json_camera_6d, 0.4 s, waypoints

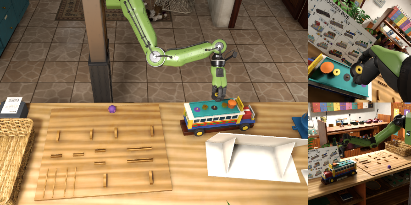R 297 -36 1358, -6 72 70, 3 70 -72, 44, tips 15 17 124, 23 75 125, 6 76 125, -11 43 56. Base. Camera 1172, 4 -70 -72
{"arm": {"position": [0.297, -0.036, 1.358], "rotation": [0.998, 0.017, 0.062, 0.032, 0.698, -0.716], "gripper": 0.044, "thumb": [0.015, 0.017, 0.124], "index": [0.023, 0.075, 0.125], "middle": [0.006, 0.076, 0.125], "ring": [-0.011, 0.043, 0.056]}, "base": [0.000, 0.000, 0.000]}

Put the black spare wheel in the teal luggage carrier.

{"arm": {"position": [0.302, -0.026, 1.370], "rotation": [0.998, 0.007, 0.064, 0.041, 0.701, -0.711], "gripper": 0.029, "thumb": [0.016, 0.028, 0.123], "index": [0.023, 0.069, 0.124], "middle": [0.006, 0.071, 0.124], "ring": [-0.011, 0.043, 0.056]}, "base": [0.000, 0.000, -0.001]}
